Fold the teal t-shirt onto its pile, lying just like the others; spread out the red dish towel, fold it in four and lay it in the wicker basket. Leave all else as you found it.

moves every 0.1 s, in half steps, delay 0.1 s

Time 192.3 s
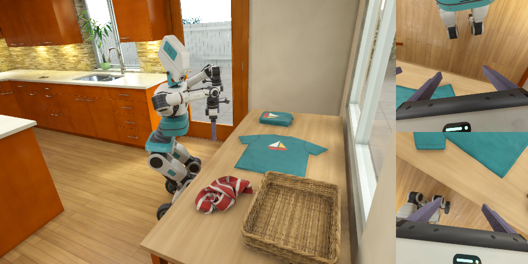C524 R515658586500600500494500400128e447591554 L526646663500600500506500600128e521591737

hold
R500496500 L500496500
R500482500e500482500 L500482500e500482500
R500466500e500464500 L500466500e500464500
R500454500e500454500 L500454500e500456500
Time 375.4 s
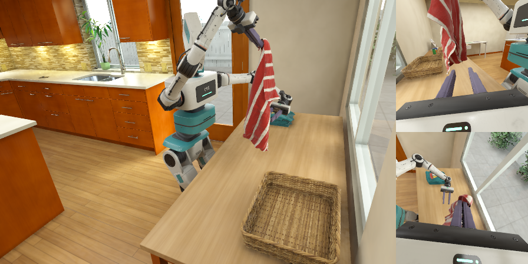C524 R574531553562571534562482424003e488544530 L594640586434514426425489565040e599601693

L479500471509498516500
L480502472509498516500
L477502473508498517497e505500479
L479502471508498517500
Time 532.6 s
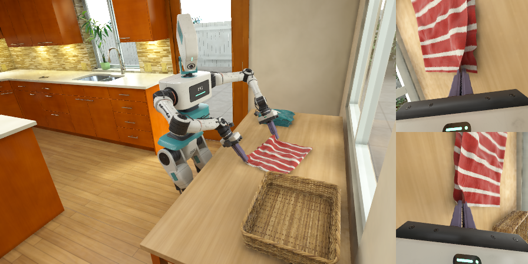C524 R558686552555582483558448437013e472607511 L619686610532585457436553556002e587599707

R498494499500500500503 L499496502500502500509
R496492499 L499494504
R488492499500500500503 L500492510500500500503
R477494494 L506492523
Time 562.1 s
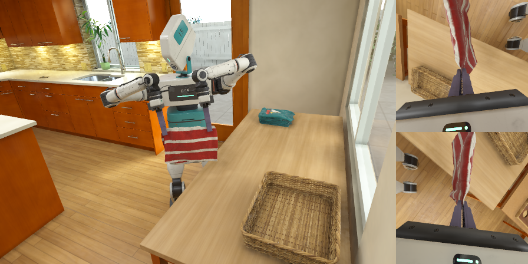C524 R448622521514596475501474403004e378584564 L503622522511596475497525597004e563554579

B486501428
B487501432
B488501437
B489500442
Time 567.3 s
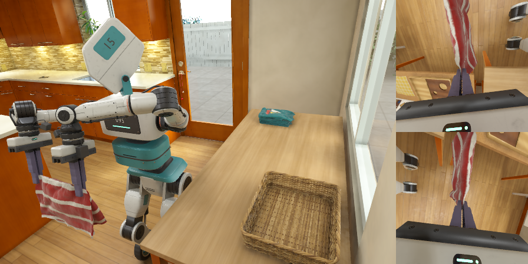C524 R345622435502596471460474412004e299584509 L395622413499596473539525589004e470554438

hold
hold
hold
hold
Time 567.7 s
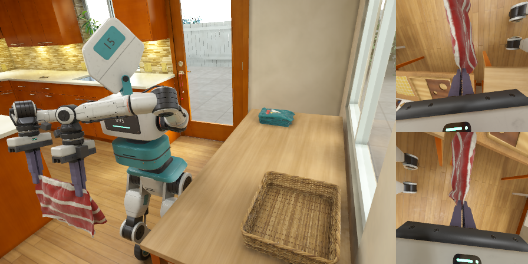C524 R345622435502596471460474412004e299584509 L395622413499596473539525589004e470554438

hold
B500500504
B501500511
B502500518
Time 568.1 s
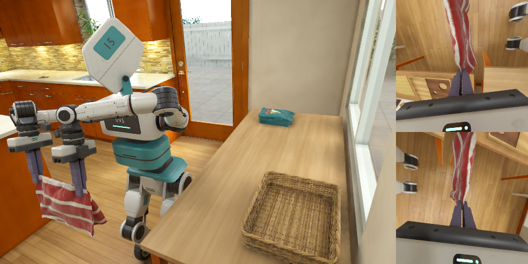C524 R346622434502596471461474412004e299584508 L396622412499596473538525589004e471554438

B504500524
R501500498 B505500531
B505500538
L503500499 B506500544
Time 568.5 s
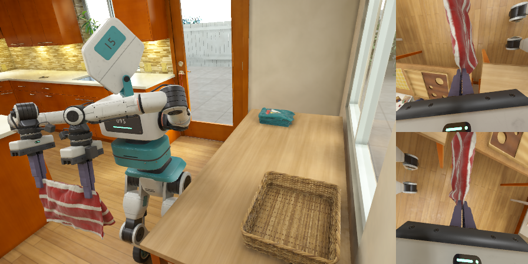C524 R354622427505596471468474409004e301584498 L405622409501596473531525592004e477554441

R502500501 B507501550
B508501556
R501500498 B508500561
B509500565
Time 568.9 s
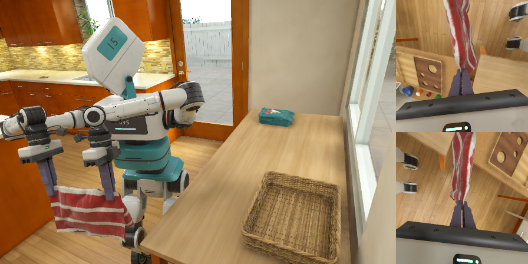C524 R372622414509596473483474405004e308584478 L426622405505596474516525595004e491554447

B510501569
B510501573
R503500499 L503500499 B511501576
B511501579
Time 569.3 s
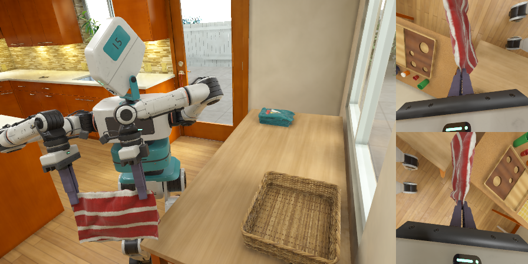C524 R399622403515596475503475403004e322584451 L453622405511596475495525597004e507554460

L502500501500498500500 B511501581
R500500500500498500500 B511501583
B512501584
B512500584
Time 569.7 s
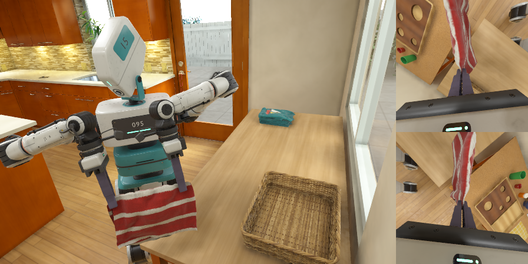C524 R432622396520596480528475407004e345584425 L484622412517596479471525592004e523554479

B512500583
B511501582
B511501581
B511501579
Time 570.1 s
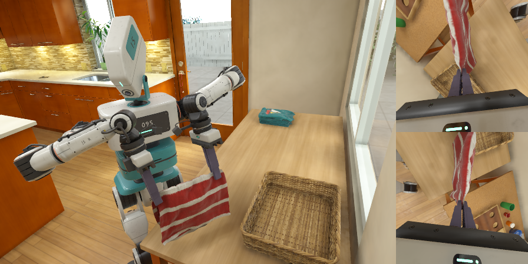C524 R466622399525596486550475417004e375584404 L512622427521596484449525582004e533554501

B511501576
B510501573
B509501569
B509500565
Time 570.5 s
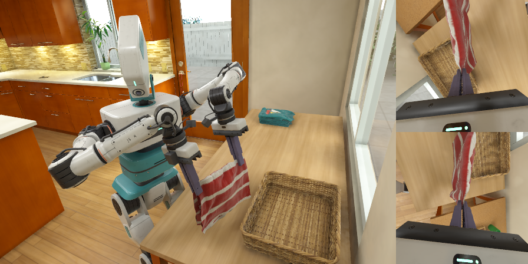C524 R496622408527596492568475431004e406584393 L534622447525596489431525568004e538554524

B509500560
R498500499 L499500497 B508500555
B507501550
B506501544
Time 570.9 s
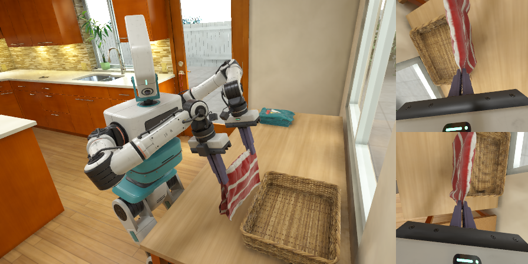C524 R516622420528596497579475444004e433584389 L548622464526596494420525555004e537554542

B505500538
R498500499 B504500531
B503500524
L498500499 B503500518
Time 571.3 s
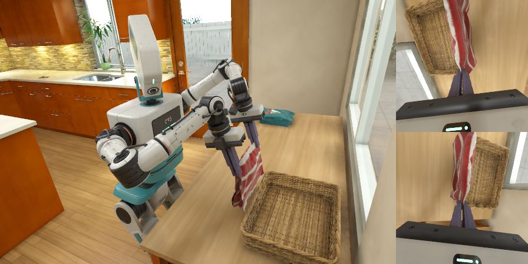C524 R528622429529596500585475453004e450584389 L554622477527596497415525546004e535554553

R498498499 B502500511
L499500497
hold
R498500499
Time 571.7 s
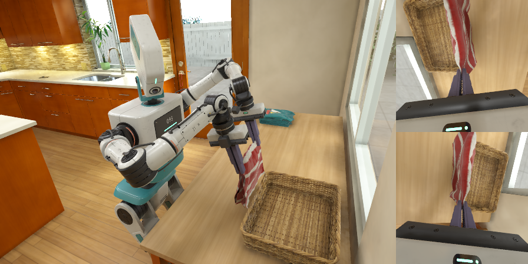C524 R531622431529596501586475456004e455584389 L556622479527596497413525543004e534554556

hold
hold
hold
hold
hold
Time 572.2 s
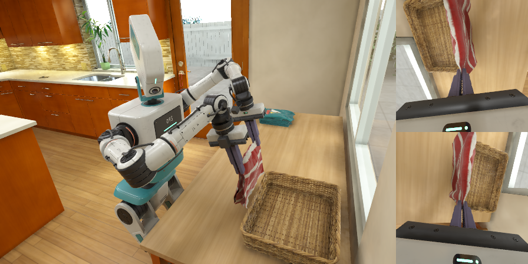C524 R530622431529596501586474456004e454584389 L556622479527596497414525543004e534554556

hold
hold
R508498496 L508500496
R518498491499500497500 L518498491499500497500
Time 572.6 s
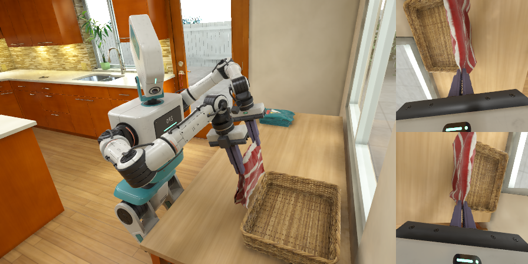C524 R531622431529596501586474456004e454584389 L556622479527596497414525543004e534554556

R529500486498500496500 L529498486498500496500
R538500480496500495500 L540498481496500495500
R547498477496500495500 L547498477497502493500
R552498473497500493500 L554498474497502493500
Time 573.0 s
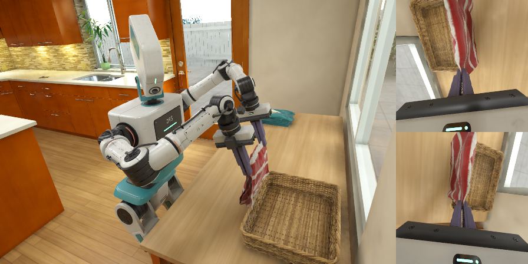C524 R538621428531595499585472456004e456584390 L563622476529596496414528543004e535556554

R553498471496500492500 L555498472497500493500
R555498472496500492500 L555498472496500492500
R555498472496500492500 L557498473497500491500
R555500472496502492500 L555500472496502492500
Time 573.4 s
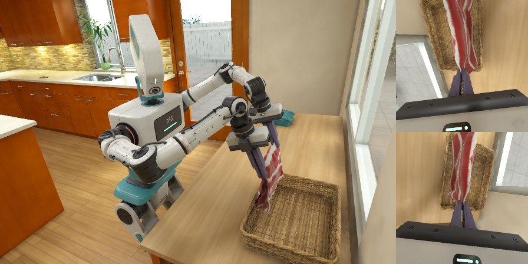C524 R550621422535593497584467457004e461584394 L575621470534594494416533543004e536559548

R553500471496502492500 L555500472496502492500
R553500471494500491500e516496516 L555500472495500489500
R556502471493500488500e514494515 L556502471495500489500
R556504471493500488500e516502516 L557504469493500488500
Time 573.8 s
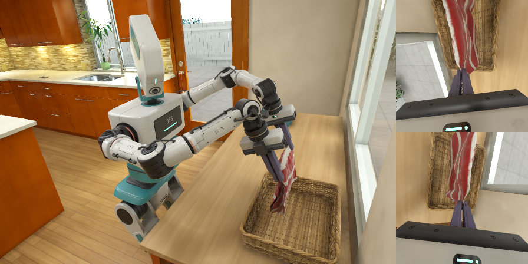C524 R562621416541591494582461457004e466584398 L587621464539591491419539543004e536562542

R556506471493500488500 L557506469493500488500
R556508471493500488500 L556508471493500488500
R555510469495500487500 L553510471493500488500
R552514470495500487500 L553512471493500486500
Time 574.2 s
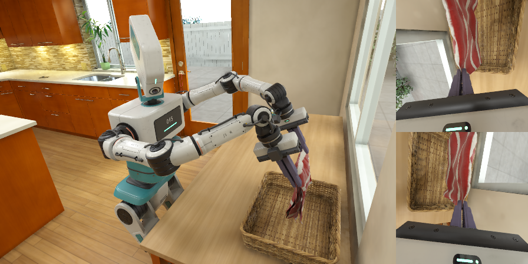C524 R574623409548587490578453459004e470585402 L600623458546588487422547541004e536567535

R548516472493500488500 L550516473495500487500
R547520474493500488500 L546520475493500488500
R545528477492500487500 L545530477493500488500
R539540478492500487500 L541542479493500488500
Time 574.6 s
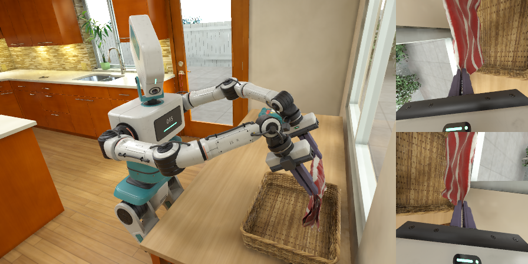C524 R585627403555582487574445461004e474588406 L610627452554583483426556539004e536573528

R535548480493500488500 L536548479493500488500
R532548481495500489500 L532548481493500488500
R527544485495500489500 L529544486495498489500
R522540489495500489500 L522538489494500491500
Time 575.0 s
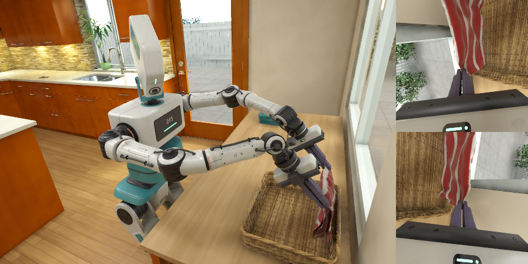C524 R592638399562577483569437464004e476595408 L618638448560577480431563536004e536581525

R516530491e505512503 L516530491496500492500
R512520493498500496500 L512522496
R505510496
L501502498
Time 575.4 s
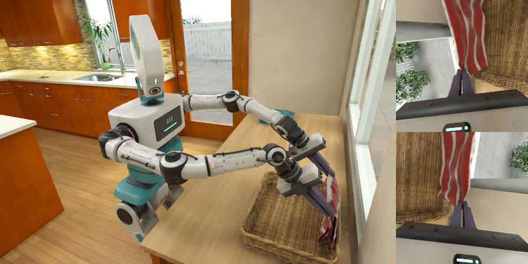C524 R596644398565574482566433466004e477598408 L621644446564574479434567535004e536586523

hold
hold
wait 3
R500506500 L502506501498500499500
R500512500500502500500 L501514503
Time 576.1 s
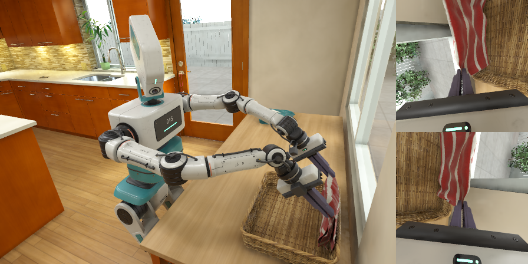C524 R595644398565574482566433466004e477599408 L621644446564574478434567535004e536587522

R499520502 L499522502
R496524502 L498524503
R493524503 L492524504502500501500
R487520505501500503500 L487518508502500504500
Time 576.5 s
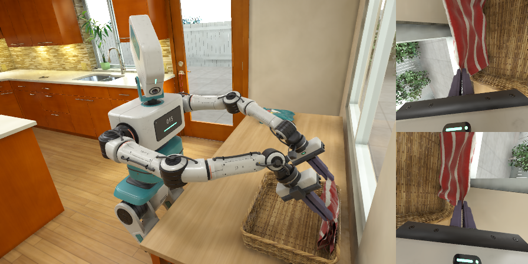C524 R595648398565574481566433465004e476601408 L621649446564574478434567534004e537588523

R478514511503500507500 L478514514503500507500e505482513
R468510515504500508500 L469510517504500508500e507476519
R463510519504500508500 L465510520504500508500
R464512517504500508500 L466510518504500508500
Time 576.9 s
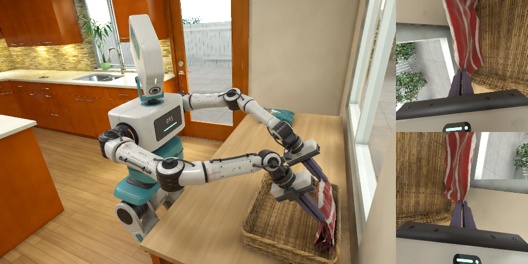C524 R590651401562577483569437464004e474602405 L615652449560577480431563536004e538585526

R469514517504500508500 L470512519504500508500
R470514516504500508500 L472516517504500508500
R473516515504500508500 L472518517503500507500
R474518514503500507500 L473518515503500507500
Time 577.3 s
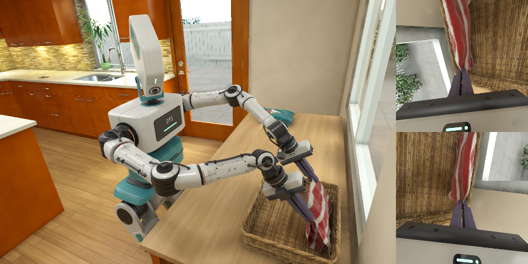C524 R583654404557581485572442462004e470602401 L608655453556581482428558538004e540582531

R477520513503500507500 L477518513504500505500
R479518510503500507500 L480516511504500505500
R483514508 L484514509
R489508505502500501500 L489508505502498504500
